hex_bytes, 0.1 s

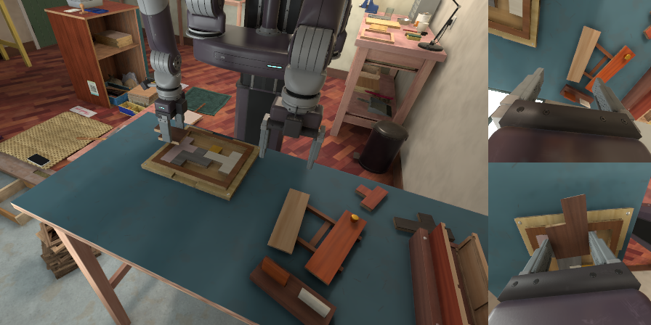R -187 474 697, -1 100 0, 29 0 96, 71. L 120 348 446, 0 100 0, 96 0 -28, 94. Base. Camera 1372, 5 64 76, 100 -8 0

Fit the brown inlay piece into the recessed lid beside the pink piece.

72A8A28227FF80484B5A4800800800800800800000800800800
